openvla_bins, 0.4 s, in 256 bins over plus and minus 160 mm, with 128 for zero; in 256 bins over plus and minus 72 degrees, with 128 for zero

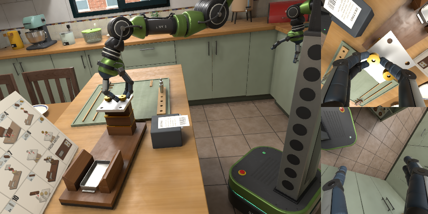R 730 -315 1322, -14 66 74, -58 -66 47, 126, tips 0 -75 146, 12 74 147, -12 74 147. L -144 -40 825, 21 83 52, -82 44 -37, 20, tips 0 19 144, 12 -19 146, -12 -17 145. Base. Camera 1386, -11 -87 -47

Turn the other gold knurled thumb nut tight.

128 128 128 128 128 128 255 128 128 128 128 128 128 128 128 128 128 127 127 127 121 124 53 128 142 132 128 116 132 128 119 131 128 128 128
